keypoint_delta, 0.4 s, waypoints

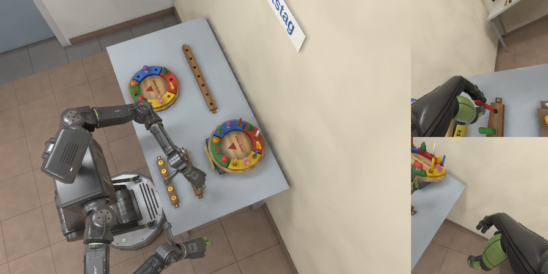R -25 1478 73, 5 100 1, 97 -5 23, 60, tips 15 9 125, 24 84 126, 6 84 125, -10 40 66, -21 39 60. L -31 1605 356, 5 100 -3, -84 6 54, 2, tips 15 -38 124, 24 -54 125, 6 -57 125, -10 -40 59, -21 -40 53. Base. Camera 1712, 1 93 36, 100 -1 0

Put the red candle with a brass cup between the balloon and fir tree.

R500500500495500499504500501t500500500i500500500m500501500r500500499l500500500 L443447476504499499497500504t501489496i499505498m500505498r499499498l500499499 B500500500
